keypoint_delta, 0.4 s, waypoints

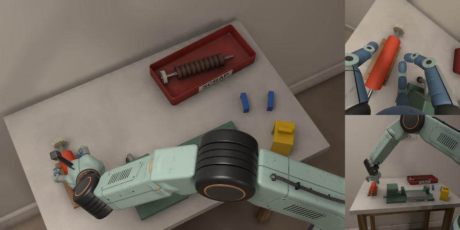R -251 1209 523, -31 71 63, 89 -1 45, 41, tips 0 -61 147, 10 6 147, -10 6 146. Base. Camera 2109, -1 88 48, 100 1 0

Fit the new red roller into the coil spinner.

R499566496499498501499499501t500500500i500499500m500500500 B500500500
